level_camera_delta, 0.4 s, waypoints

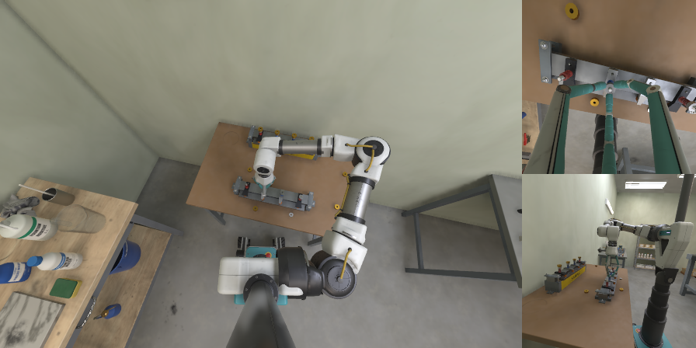R 12 930 339, 0 100 0, 87 0 -49, 17, tips 0 -13 200, 14 9 200, -14 9 200. Base. Camera 1025, 0 91 41, 100 0 0

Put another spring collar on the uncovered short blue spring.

R500491500500500501506t500496500i503502500m498501499 B500500500
